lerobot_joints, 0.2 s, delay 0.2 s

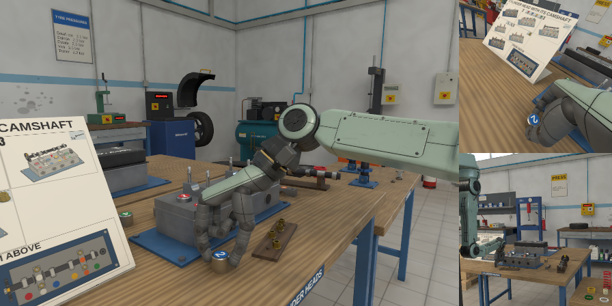R joints -21 -10 106 25 -65 -17, 417 251 879, -16 20 -97, 77 63 1, 15, tips 19 32 149, 20 79 151, 8 52 90, -14 49 80. Torso joints 788. Camera 11 483 1138, 84 -52 -17, -53 -85 -1
{"j1.pos": -21.2, "j2.pos": -9.8, "j3.pos": 106.1, "j4.pos": 24.9, "j5.pos": -64.7, "j6.pos": -17.5, "grip.pos": 13, "thumb_x.pos": 18.9, "thumb_y.pos": 31.9, "thumb_z.pos": 149.0, "index_x.pos": 20.3, "index_y.pos": 79.5, "index_z.pos": 150.8, "middle_x.pos": 7.5, "middle_y.pos": 52.0, "middle_z.pos": 89.7, "ring_x.pos": -13.7, "ring_y.pos": 48.5, "ring_z.pos": 80.0, "t1.pos": 788.1}

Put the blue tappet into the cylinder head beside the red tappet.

{"j1.pos": -21.0, "j2.pos": -9.9, "j3.pos": 107.4, "j4.pos": 24.8, "j5.pos": -65.9, "j6.pos": -17.1, "grip.pos": 0, "thumb_x.pos": 21.5, "thumb_y.pos": 52.1, "thumb_z.pos": 142.6, "index_x.pos": 23.6, "index_y.pos": 59.2, "index_z.pos": 144.4, "middle_x.pos": 7.8, "middle_y.pos": 52.2, "middle_z.pos": 83.1, "ring_x.pos": -13.7, "ring_y.pos": 48.6, "ring_z.pos": 74.4, "t1.pos": 788.1}
